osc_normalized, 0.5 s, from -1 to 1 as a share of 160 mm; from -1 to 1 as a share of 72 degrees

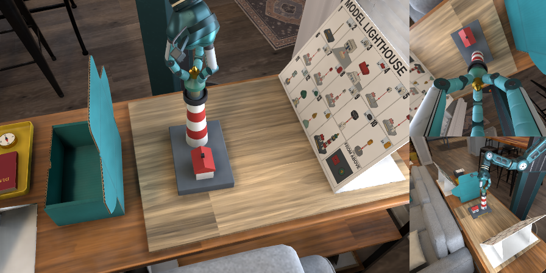R 156 -501 277, -1 0 -100, -88 47 1, 22, tips 0 -19 153, 17 10 152, -17 10 152. Base. Camera 344 -1026 792, -18 57 -80, 96 29 -1

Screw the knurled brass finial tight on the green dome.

[0.001, -0.002, 0.006, 0.001, 0.002, 0.648, 0.69, 0.000, -0.007, 0.000, -0.002, 0.002, 0.006, -0.002, -0.002, 0.001, 0.000, 0.000, 0.000]
